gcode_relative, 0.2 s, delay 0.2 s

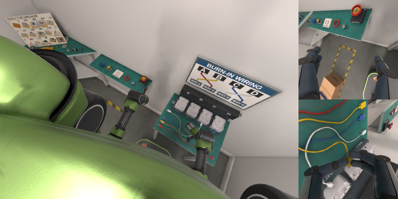R 402 -141 86, 46 53 -72, 25 70 67, 1, tips 0 -8 125, 12 9 130, -12 12 131. L 416 291 181, 38 51 -77, 19 -86 -48, 126, tips 0 75 145, 12 -74 147, -12 -74 147. Base. Camera 85 28 998, 38 20 -90, 46 -89 0

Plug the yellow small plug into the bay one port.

T1 G91 G1 X14.2 Y30.1 Z-8.7 A2.5 B2.0 C7.8 S0.0
